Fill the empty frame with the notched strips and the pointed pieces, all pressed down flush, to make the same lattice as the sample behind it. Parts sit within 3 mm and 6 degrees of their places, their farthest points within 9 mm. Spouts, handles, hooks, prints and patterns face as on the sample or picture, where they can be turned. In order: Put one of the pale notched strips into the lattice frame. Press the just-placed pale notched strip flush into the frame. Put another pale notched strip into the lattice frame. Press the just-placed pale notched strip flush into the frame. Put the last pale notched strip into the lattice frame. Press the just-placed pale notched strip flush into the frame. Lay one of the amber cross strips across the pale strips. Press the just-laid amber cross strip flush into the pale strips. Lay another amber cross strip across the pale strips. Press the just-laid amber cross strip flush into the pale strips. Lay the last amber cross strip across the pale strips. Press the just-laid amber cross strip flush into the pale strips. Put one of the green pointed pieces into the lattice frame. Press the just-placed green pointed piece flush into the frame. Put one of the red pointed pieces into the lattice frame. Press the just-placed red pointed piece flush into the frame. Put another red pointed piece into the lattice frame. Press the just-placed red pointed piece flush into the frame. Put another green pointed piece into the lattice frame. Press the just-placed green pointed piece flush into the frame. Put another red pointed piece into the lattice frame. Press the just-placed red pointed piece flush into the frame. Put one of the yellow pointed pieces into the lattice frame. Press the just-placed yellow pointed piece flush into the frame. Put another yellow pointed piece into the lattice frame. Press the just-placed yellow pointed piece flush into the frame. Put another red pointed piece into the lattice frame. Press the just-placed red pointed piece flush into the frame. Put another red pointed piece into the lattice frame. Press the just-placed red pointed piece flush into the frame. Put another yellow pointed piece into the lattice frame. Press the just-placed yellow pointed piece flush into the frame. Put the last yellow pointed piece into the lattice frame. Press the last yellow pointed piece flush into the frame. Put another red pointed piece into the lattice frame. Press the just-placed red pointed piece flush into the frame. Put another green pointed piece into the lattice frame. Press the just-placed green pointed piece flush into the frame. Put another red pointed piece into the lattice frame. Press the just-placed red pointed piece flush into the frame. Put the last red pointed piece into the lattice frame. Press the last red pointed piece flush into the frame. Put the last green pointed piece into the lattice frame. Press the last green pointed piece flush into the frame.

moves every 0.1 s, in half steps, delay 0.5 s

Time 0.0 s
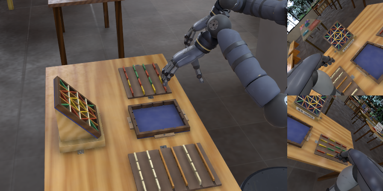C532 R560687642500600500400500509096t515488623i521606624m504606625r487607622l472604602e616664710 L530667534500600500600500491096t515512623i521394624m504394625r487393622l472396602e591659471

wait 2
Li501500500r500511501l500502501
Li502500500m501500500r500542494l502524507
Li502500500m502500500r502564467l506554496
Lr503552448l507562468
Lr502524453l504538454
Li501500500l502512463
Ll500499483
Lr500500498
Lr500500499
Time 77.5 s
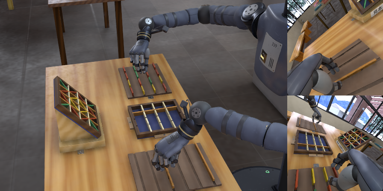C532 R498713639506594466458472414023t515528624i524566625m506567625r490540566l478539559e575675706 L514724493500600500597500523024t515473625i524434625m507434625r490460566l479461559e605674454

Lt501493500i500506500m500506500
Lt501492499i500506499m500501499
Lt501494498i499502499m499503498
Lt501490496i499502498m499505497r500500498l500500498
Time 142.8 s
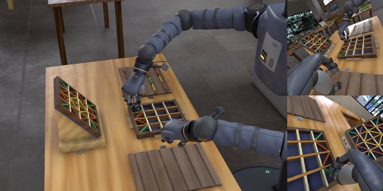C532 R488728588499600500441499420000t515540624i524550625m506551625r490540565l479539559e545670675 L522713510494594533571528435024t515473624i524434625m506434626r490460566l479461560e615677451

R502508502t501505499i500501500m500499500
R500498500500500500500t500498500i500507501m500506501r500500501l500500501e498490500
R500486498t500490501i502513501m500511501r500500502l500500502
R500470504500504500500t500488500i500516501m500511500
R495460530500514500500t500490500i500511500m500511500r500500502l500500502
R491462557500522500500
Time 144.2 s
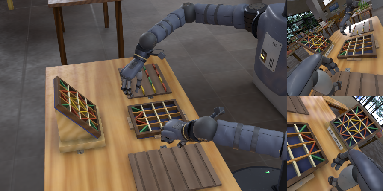C532 R485720608499600500424499436024t515528624i524566625m507566625r491540566l478539560e551665686 L522713511494594533571528435024t515473624i524434625m506434626r490460566l479461560e615676451

R485500599502528498500
R484500597502528498500
R484504591500528500500
R487510581500526500500e521494516
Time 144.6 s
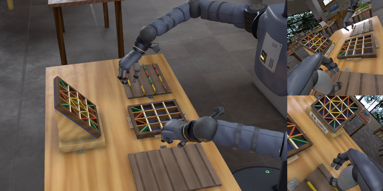C532 R481720630500600500411500454024t515528624i524566625m507566625r491540566l478539560e559663696 L522713510494594533571527435024t515473624i524434625m506434626r490460566l479461560e615677451

R492518551500516500500
R496524522
R500520504502502500500
hold
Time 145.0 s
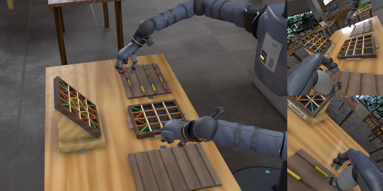C532 R478720651500600500403500475024t515528624i524566625m507566625r491540566l478539560e566663703 L522713510494594533571528435024t515473624i524434625m506434626r490460566l479461560e615677451

hold
hold
hold
R500516502t500503500i500496500m500496500
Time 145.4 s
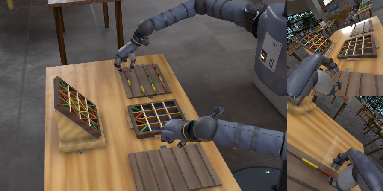C532 R476724661500600500401500485024t515528624i524566625m507566625r491540566l478539560e569663705 L522713510494594533571527435024t515473624i524434625m506434626r490460566l479461560e615677451

R500530502500502502500t500504500i500495500m500495500
R500532502i500495500m500495500
R500524502t500503500i500495500m500495500
R500512500t500503500i500495500m500495500
Ri500495500m500495500
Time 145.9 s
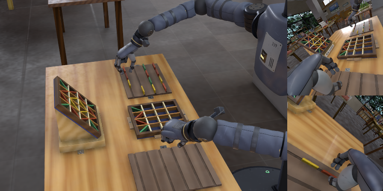C532 R476724661500600500401500486024t515528624i524566625m507566625r491540566l478539560e569663705 L522713511494594533571527435024t515473624i524434625m506434626r490460566l479461560e615677451

Rt500503500i500494500m500495500
Rt500503501i500494500m500495500
Rt500503501i500494500m500495500
Rt500502500m500499499
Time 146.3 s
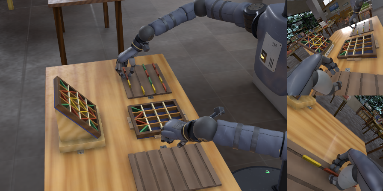C532 R476731661499600500401499486013t515532624i524560626m507560625r491540566l478539560e569665704 L522713511494594533571527435024t515473624i524434625m506434626r490460566l479461560e615677451

Rt500506498i499497499m499497498l501500499
Rt501513495i498495497m499494496r500500497l501500497
R500500502t502518493i497492496m499491496
R500486502t502516494
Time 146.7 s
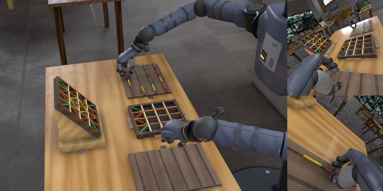C532 R476731661499600500401499486005t515534624i524555626m507555626r491540566l478539560e569665704 L522713510494594533571528435024t515473624i524434625m506434626r490460566l479461560e615677451

R500468496500498500500t502516494i498490496m499490495r499500497l501500497
R508452477498492500500m499490495
R516448451498486500500r500500497
R521464425500482500500r500501497l500500498
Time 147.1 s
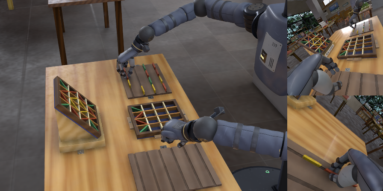C532 R476731661499600500401499486002t515537624i524553626m506554625r491540564l479539558e569665704 L522713510494594533571527435024t515473624i524434625m506434626r490460566l479461560e615677451

R526486406500478500500e481494486
R529498400500478500500
R529498400500478500500i497491497r500501498l500501498
R531498400500478500500
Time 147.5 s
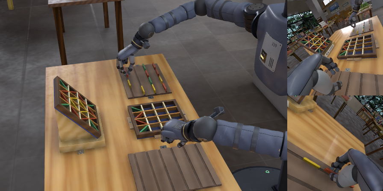C532 R477725659500600500401500484001t515537624i524552625m506553625r490540561l479539555e569663705 L522713511494594533571527435024t515473624i524434625m506434626r490460566l479461560e615677451

R531500400498478500500
R529500400498478500500i497491496m500491496r499501499l500501499e465504465
R529500400498478500500e463498463
R529498402500478502500
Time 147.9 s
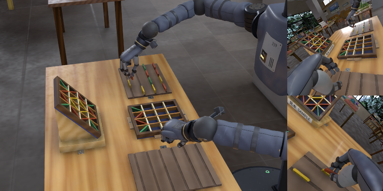C532 R483720637499600500406499467001t515537624i525552625m506553625r490541559l479539553e564663700 L522713510494594533571527435024t515473624i524434625m506434626r490460566l479461560e615676451

R531498402500478502500
R531498400498478500500
R531500400498478500500
R529498402500478500500
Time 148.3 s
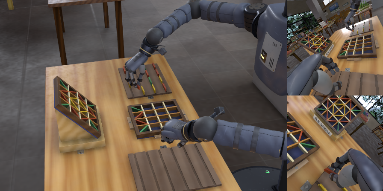C532 R489720618499600499412499453001t515537624i524552626m506553625r490542557l479540552e558664695 L522713511494594533571527435024t515473624i524434625m506434626r490460566l479461560e615676451

R529498402500478500500e465502435
R529500400498478502500e468500431
R531500402498480502500e470502427
R528504408500480500500
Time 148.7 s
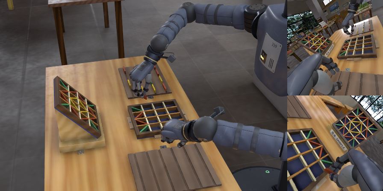C532 R496720596499600499421498439001t515537624i524552626m507553626r490542557l478541551e550665684 L522713510494594533571527435024t515473624i524434625m506434626r490460566l479461560e615677451

R525510418500482500500
R517522447500488500500
R508528481
R500518498
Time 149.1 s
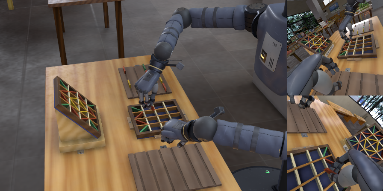C532 R503720571499600498434498425001t515537624i524552626m507553626r490542557l478541551e540666666 L522713510494594533571527435024t515473624i524434625m506434626r490460566l479461560e615677451

R500506502498500502500
hold
hold
R502504496505502510500
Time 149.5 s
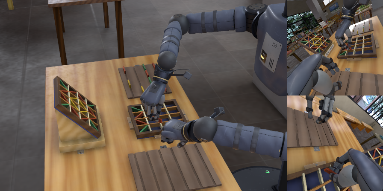C532 R507722556499600498443498418001t515537624i524552626m507553626r490542557l478541551e538668656 L522713510494594533571528435024t515473624i524434625m506434626r490460566l479461560e615677451

R503508494508502521500
R503510494507502517500
R502510498
R502508500
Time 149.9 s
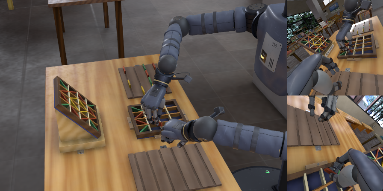C532 R507725556498600498443497418001t515537624i524552626m507553626r490542557l478541551e538670656 L522713511494594533571527435024t515473624i524434625m506434626r490460566l479461560e615677451

R500506500
R500504500496500496500
R500504502495500494500
R498504502495500494500
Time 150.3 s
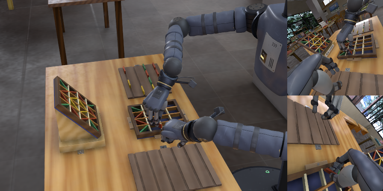C532 R507726555488599502442495419001t515537624i524552626m507553626r490542557l478541551e538671654 L522713510494594533571527435024t515473624i524434625m506434626r490460566l479461560e615677451

R498506502495500494500
hold
R500502500500500498500
hold
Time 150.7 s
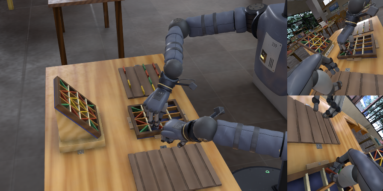C532 R508728555490599501442495419001t515537624i524552626m507553626r490542557l478541551e538672655 L522713510494594533571527435024t515473624i524434625m506434626r490460566l479461560e615677451

hold
Rt501512496i499494498m499493496r500501499
R500498500t500504499i500498499m500498499r500500499
Rt500499500i500501500m500501500r500499500
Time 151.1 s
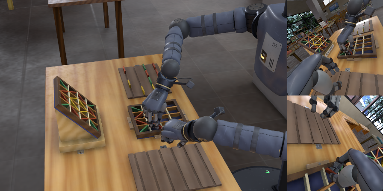C532 R507728555493600498442494419001t515537624i524552626m507553626r490542557l478541551e538673655 L522713511494594533571527435024t515473624i524434625m506434626r490460566l479461560e615677451

R500498500t500498500i500502500m500502500r500500501
R500494500t500497500i500503500m500503500
R500488502500500498500t500496500i499504500m500504500e498486502
R498482504503502492500
R496478504503504488500t500499500i500505500m500505500r500500502l501498502
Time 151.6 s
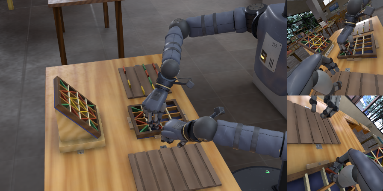C532 R507728555494600498442495419002t515536624i524553626m507553626r490543556l478541551e538672655 L522713511494594533571527435024t515473624i524434625m506434626r490460566l479461560e615677451

R498486502t500502500r500500504l500498505
Rt500502500m499502500r500500504l500499504
Rr500498506l500500503
Rr500498504
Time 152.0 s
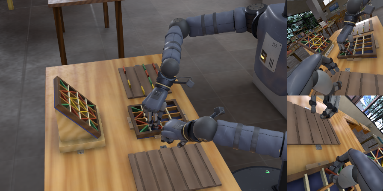C532 R507726556495600499442496419010t515532624i524557626m507557626r490542557l478541551e538670655 L522713510494594533571527435024t515473624i524434625m506434626r490460566l479461560e615677451

Rt500504500i500495500m500495500r500498504l501500504
Rt500505500i500494500m500494500
R500500500502500498500i500494499m500494499
R500502502t500504500i500493499m500494499l500500501
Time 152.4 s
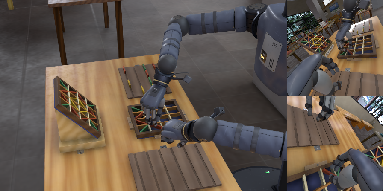C532 R507724556500600500440500420013t515533624i524560626m507561626r490542560l478539555e537669655 L522713510494594533571527435024t515473624i524434625m506434626r490460566l479461560e615677451

R500506500t500504500i500495500m500495500
R500512500t500504500
R500516500t500502500i499500500m500499500
R500520500t501506498i499497499m500497498r500501499l501500499
